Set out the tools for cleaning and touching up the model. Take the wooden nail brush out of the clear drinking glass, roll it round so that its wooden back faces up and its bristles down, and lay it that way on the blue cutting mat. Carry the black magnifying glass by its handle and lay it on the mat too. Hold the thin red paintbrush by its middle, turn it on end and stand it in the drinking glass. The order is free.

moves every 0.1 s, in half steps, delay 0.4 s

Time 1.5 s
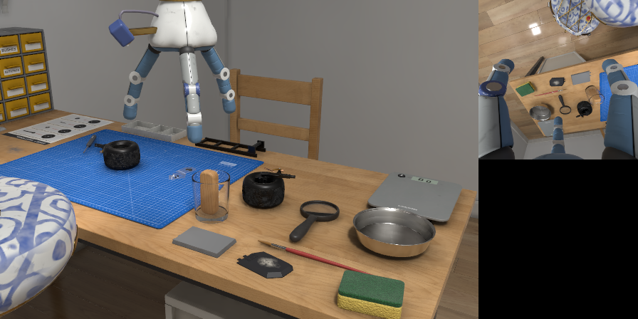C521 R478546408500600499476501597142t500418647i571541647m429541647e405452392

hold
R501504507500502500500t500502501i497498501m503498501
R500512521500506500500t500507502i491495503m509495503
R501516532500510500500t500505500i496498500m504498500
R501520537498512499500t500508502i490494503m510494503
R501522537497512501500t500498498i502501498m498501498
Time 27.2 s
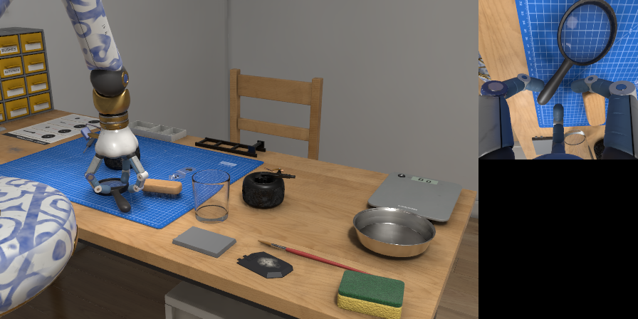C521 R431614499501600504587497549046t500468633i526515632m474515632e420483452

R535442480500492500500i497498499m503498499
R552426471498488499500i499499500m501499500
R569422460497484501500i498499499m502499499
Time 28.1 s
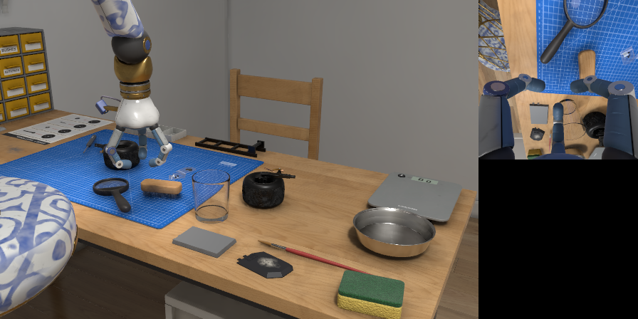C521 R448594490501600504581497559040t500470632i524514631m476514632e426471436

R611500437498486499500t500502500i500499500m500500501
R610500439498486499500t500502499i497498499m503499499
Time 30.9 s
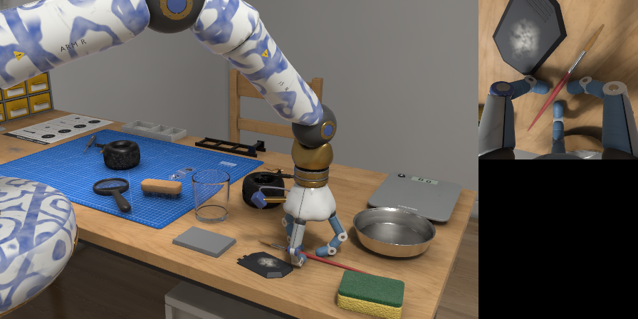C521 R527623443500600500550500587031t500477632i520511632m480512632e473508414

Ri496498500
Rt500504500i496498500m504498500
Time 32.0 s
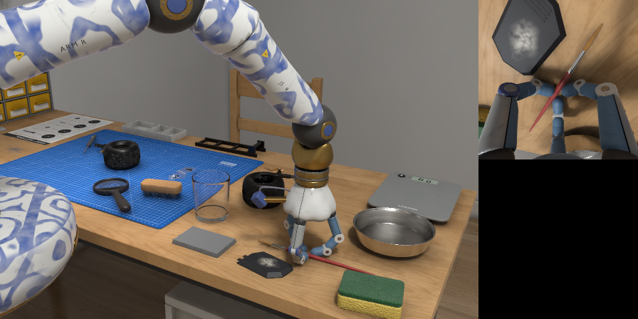C521 R528623443500600500550500586012t500485632i512507632m488507632e473508414

Ri496497500m504497500
Rt500503499i498499498m502499498
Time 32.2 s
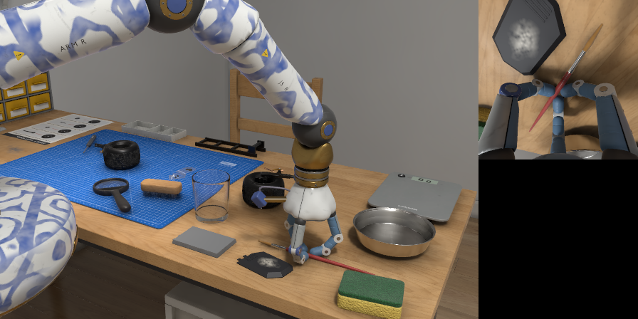C521 R528623443500600500550500586010t500486633i510507633m490507633e473508414

Rt500505498i496498496m504498496
R499502497t500505497i495497495m505497495
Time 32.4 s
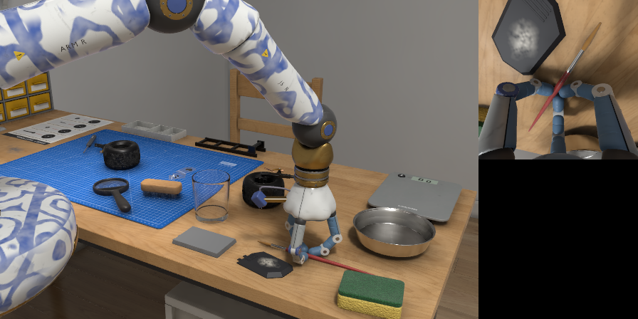C521 R528623443500600500550500586008t500483633i508505633m492505633e473508414

Rt500505498
R500500500
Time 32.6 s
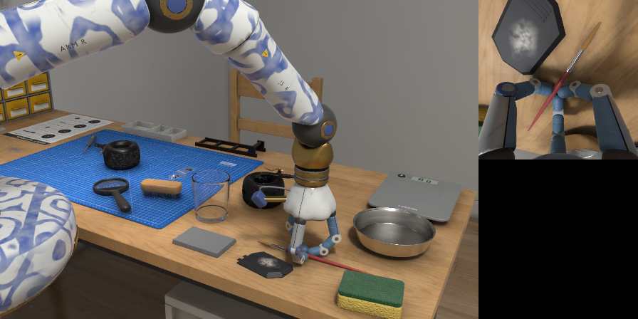C521 R528623444500600500550500586006t500483633i507504633m493504633e473508414

hold
hold
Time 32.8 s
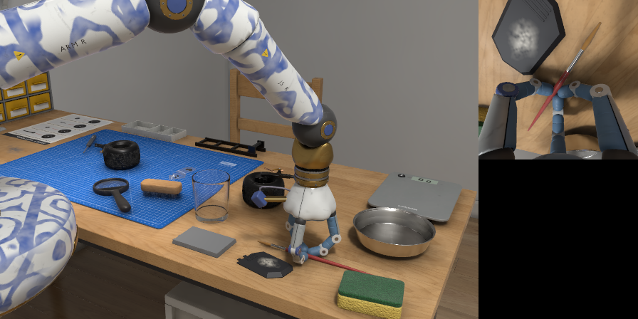C521 R528623443500600500550500586006t500484633i507504633m493504633e473508414

R500502500
hold
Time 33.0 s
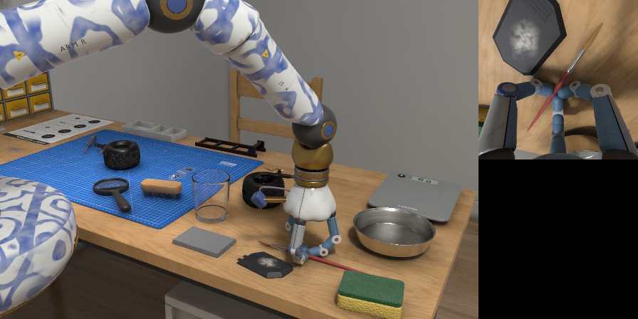C521 R528623443500600500551500586005t500484632i507504632m493504632e473508414

hold
hold
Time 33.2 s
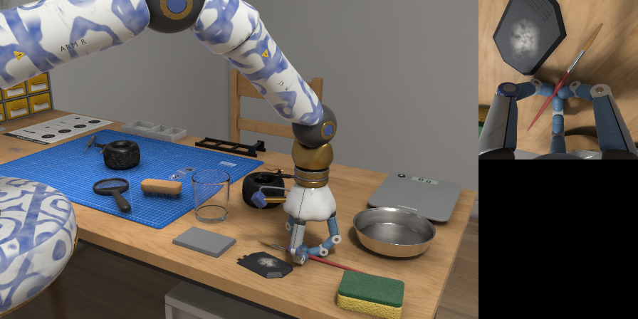C521 R528623443500600500550500586005t500484632i507504632m493504632e473508414

hold
R500490500
R500474500
R500452500502500501500
R496432503503498504500
R487412507511496513500
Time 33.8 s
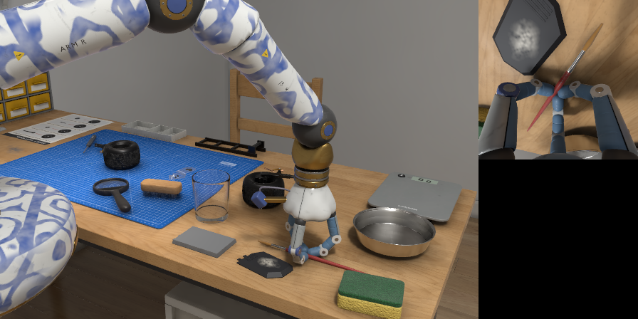C521 R528623443500600500550500586005t500484632i507504632m493504632e473508414

R477396513520494522500
R467392519527492530500
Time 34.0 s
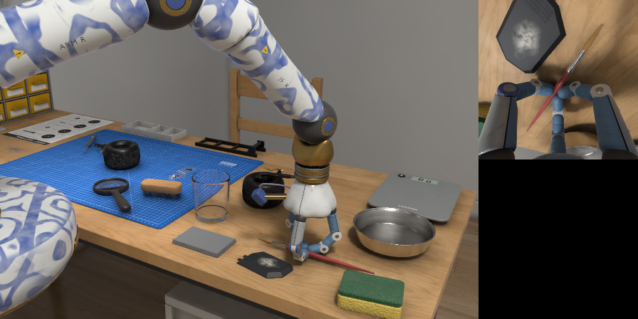C521 R528620443500600500550500586005t500484633i507504632m493504632e472506413

R455398528531492535500
R436414538533492536500
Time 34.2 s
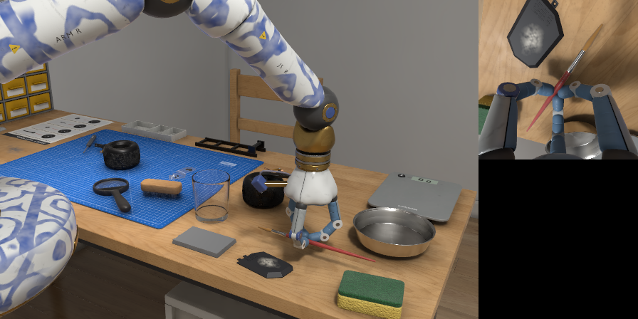C521 R527613444499600501550500587005t500484633i507504632m493504632e471502412

R419434550535492537500
R409454556534492534500
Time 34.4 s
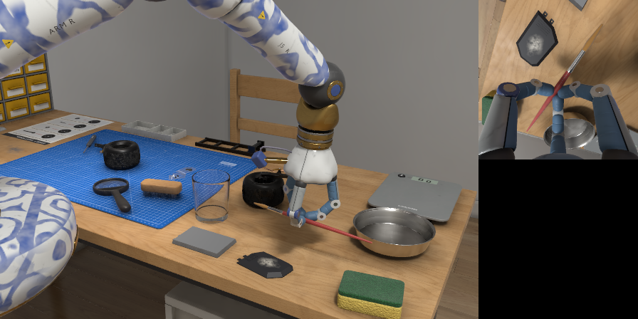C521 R525602445492599508548497587005t500484633i507504632m493504632e469496407

R405466558534492534500
R402470561534494534500
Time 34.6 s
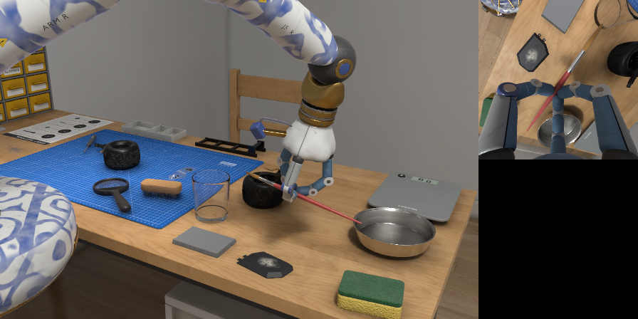C521 R520591448480596518546493588005t500484633i507504632m493504632e469494402

R401472563534494534500
R401470563535494532500
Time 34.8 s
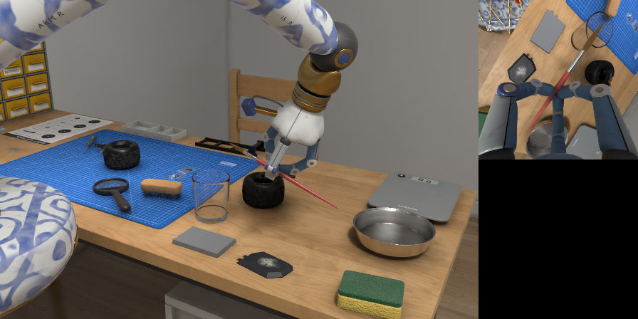C521 R511583454468590529545487588005t500484633i507504632m493504632e468492398

R403472559533494531500
R413474553530494529500
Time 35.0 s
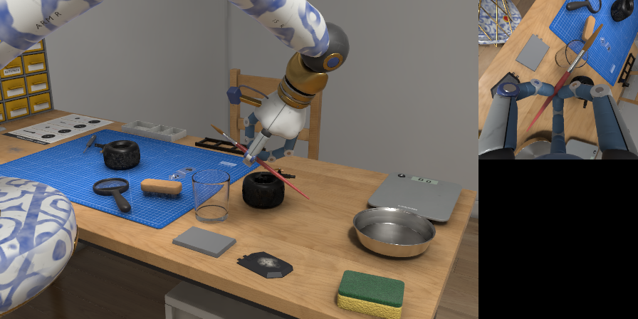C521 R500579461457581539544482588005t500484633i507504632m493504632e468491395

R427478547525494525500
R445484534519496519500
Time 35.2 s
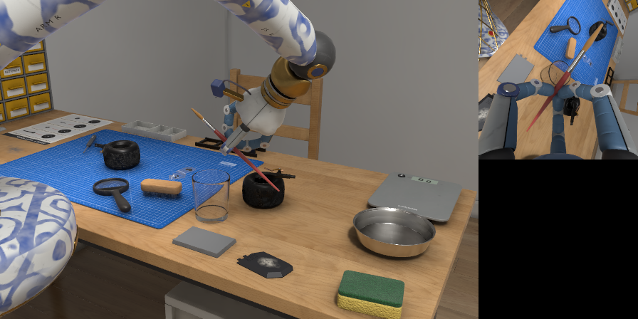C521 R490576468447571547545476586005t500484633i507504632m493504632e469492393

R463490523514498512500
R481496510508500506500
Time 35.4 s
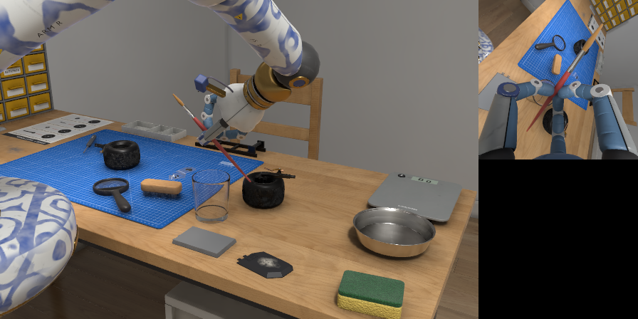C521 R479572475439558554546470584005t500484633i507504632m493504632e470493391

hold
R500500500
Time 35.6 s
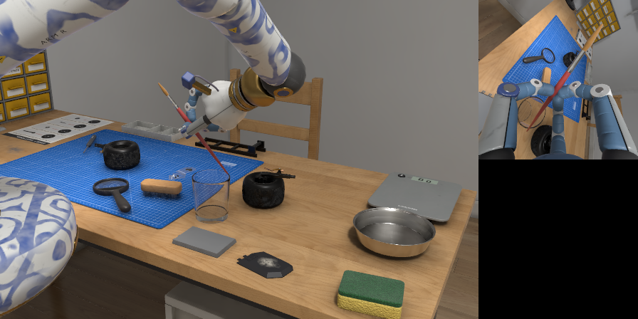C521 R471570480433547557547467582005t500484633i507504632m493504632e471496390

hold
R500502500
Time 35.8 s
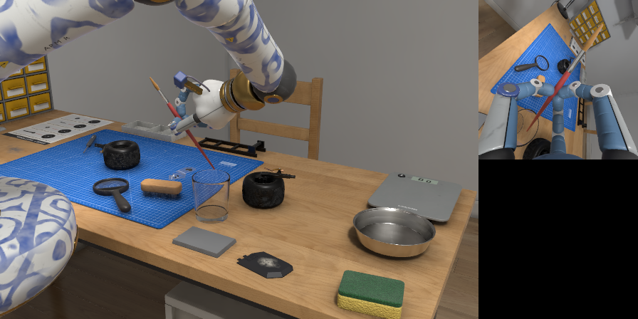C521 R466568483430541559547465581005t500484633i507504632m493504632e472498390

R503514499
R506530501
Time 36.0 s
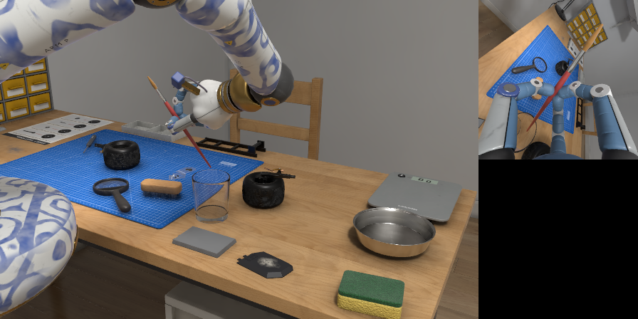C521 R466568484430540560548464580005t500484633i507504632m493504632e473499390

R508548502
R511560501
R511564501
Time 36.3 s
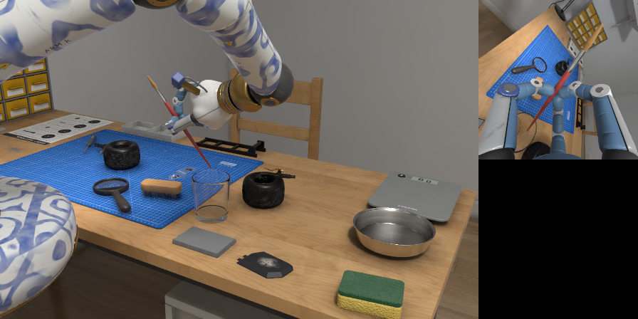C521 R466568484430539560548464580005t500484633i507504632m493504632e473499390

R511564501
R508554502
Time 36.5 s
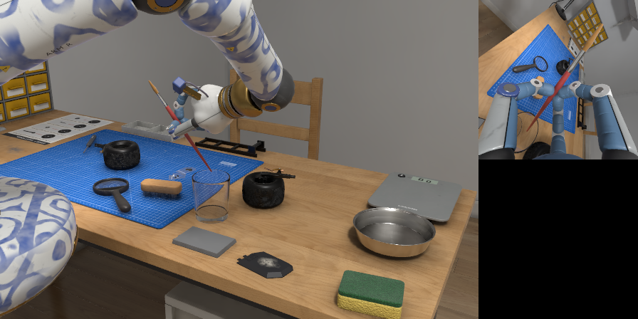C521 R466571484430539560548464580005t500484633i507504632m493504632e474501390

R506540501500500500500
R504530500
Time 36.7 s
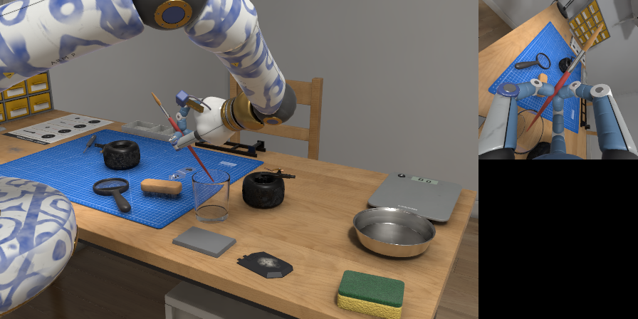C521 R467576484430539560548464580005t500484633i507504632m493504632e476506391

R503522499
R503510499
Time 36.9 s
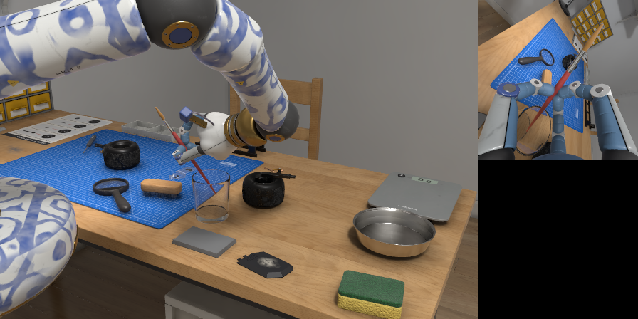C521 R469585484430539559548464580005t500484633i507504632m493504632e477511393

R500502500
hold
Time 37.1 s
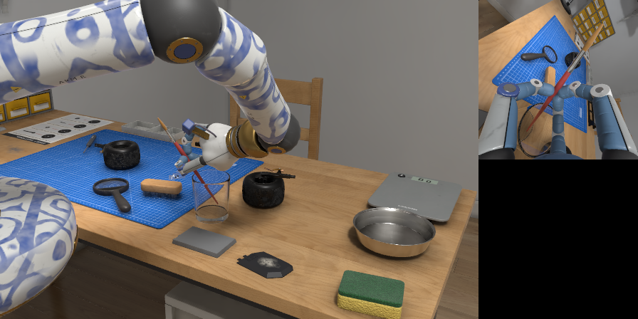C521 R469590484430539559548464580005t500484633i507504632m493504632e478515394

R500500500
hold
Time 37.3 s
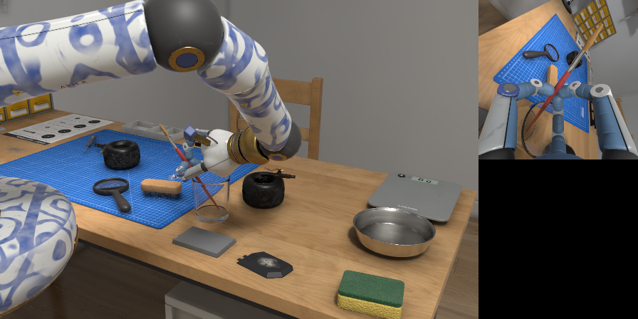C521 R470592484430539559548464580005t500484633i507504632m493504632e479517394

Rt500503498i498499497m502499497
Rt500499499i505502499m495503499
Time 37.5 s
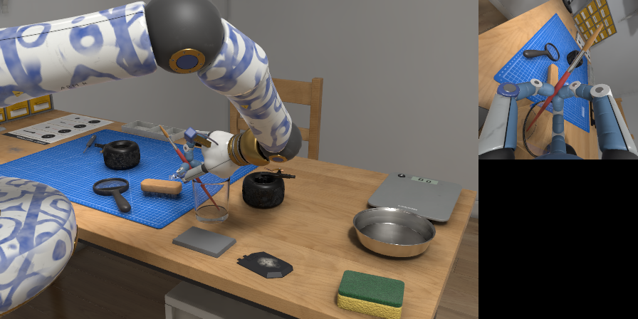C521 R470593484430539559548464580005t500484633i507504632m493504632e479517394

Rt500497500i509505500m491505500
Rt500497500i510505501m490505501
hold
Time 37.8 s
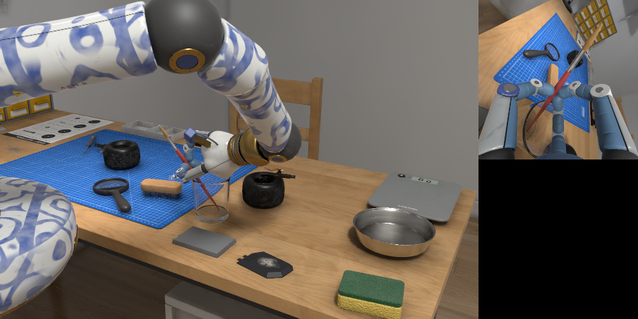C521 R470593484430539559548464580005t500484633i507504632m493504632e479517394

Ri503501501m497502501
hold
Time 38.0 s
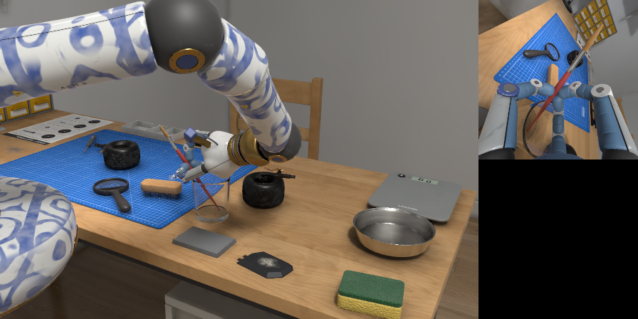C521 R470593484430539559548464580007t500484632i507505631m492505631e479517394

R501498498t500499500
R508492493
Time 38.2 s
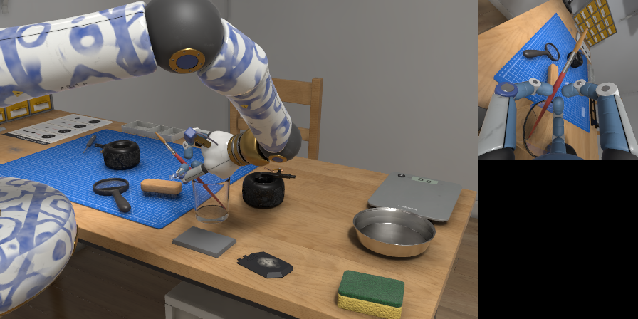C521 R470593484430539559548464580018t500482632i514508632m486508632e479517394

R517484484t500497500i502501500m498501500
R527474478
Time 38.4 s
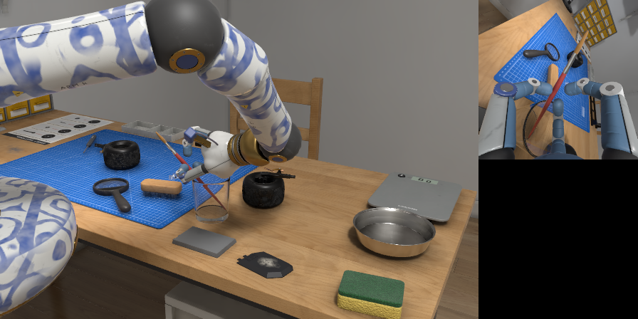C521 R470593484430539559548464580022t500481632i517510633m483510632e479517394

R532464474i502502500
R531460476t500497500i503502500m497502500
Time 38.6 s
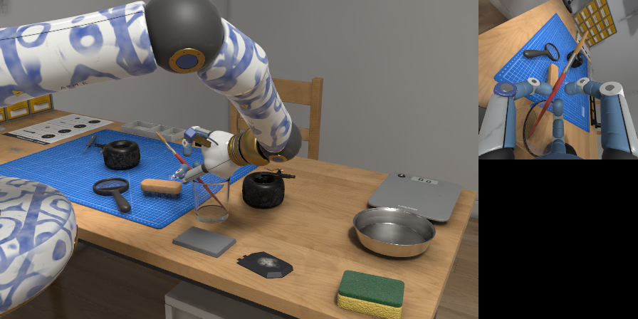C521 R470592484430539559548464580023t500481632i517509633m483510633e479517394

R528460477t500498500m498501500
R528458477t500495500i505503500m495503500
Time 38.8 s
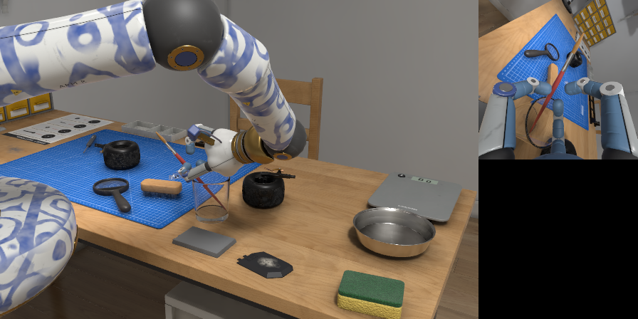C521 R472591483430539559548464580024t500480632i517510633m483510633e479516393

R526458477t500498500i502501500m498501500
R527460478t500494500i505503500m495503500
